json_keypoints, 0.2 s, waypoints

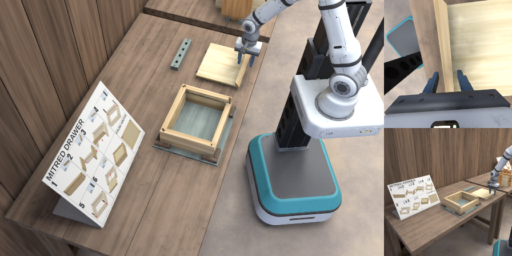R -228 -327 37, 1 1 -100, -42 -91 -1, 45. Base. Camera 1033 -730 1303, -58 8 -81, 9 100 3
{"arm": {"points": [-228.2, -328.1, 157.0, -214.0, -297.5, 37.3, -241.2, -357.0, 36.7]}, "base": [0.0, 0.0, 0.000]}

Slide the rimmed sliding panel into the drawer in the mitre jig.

{"arm": {"points": [-228.1, -328.0, 156.8, -222.2, -315.7, 36.9, -232.8, -338.8, 36.7]}}
